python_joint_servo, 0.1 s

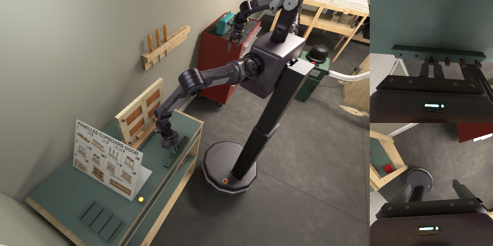R joints -32 132 34 117 -67 28 147, 430 -275 330, 0 0 -100, 0 -100 0, 110. L joints -48 107 -16 88 -45 21 -69, 188 566 56, -35 -9 -93, 25 -97 0, 11. Torso joints 856. Base. Camera -257 997 1050, 43 -48 -76, -71 -70 5
right.servo_j([-0.559, 2.310, 0.587, 2.048, -1.168, 0.482, 2.562])
right.gripper.move(0.110)
left.servo_j([-0.834, 1.866, -0.274, 1.541, -0.794, 0.371, -1.212])
left.gripper.move(0.011)
torso.move(0.856)
base.move(0.000, 0.000, 0.000)

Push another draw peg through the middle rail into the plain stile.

right.servo_j([-0.557, 2.309, 0.586, 2.049, -1.169, 0.482, 2.561])
left.servo_j([-0.736, 1.869, -0.345, 1.564, -0.820, 0.369, -1.221])
left.gripper.move(0.000)
